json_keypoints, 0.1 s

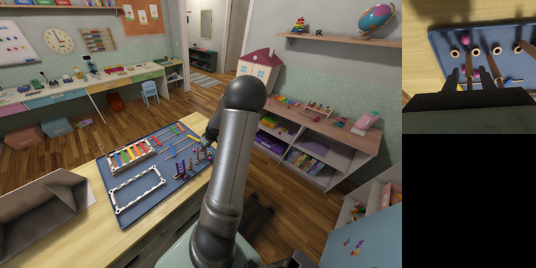R 406 -318 94, 27 0 -96, 0 100 0, 43. Base. Camera -5 94 733, 55 -50 -67, -67 -74 0
{"arm": {"points": [373.6, -318.9, 209.9, 406.5, -350.0, 94.3, 406.2, -286.6, 94.6]}, "base": [0.0, 0.0, 0.000]}

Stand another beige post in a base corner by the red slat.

{"arm": {"points": [373.6, -318.8, 205.1, 406.5, -350.1, 89.6, 406.3, -286.7, 89.7]}, "base": [0.0, 0.2, 0.000]}
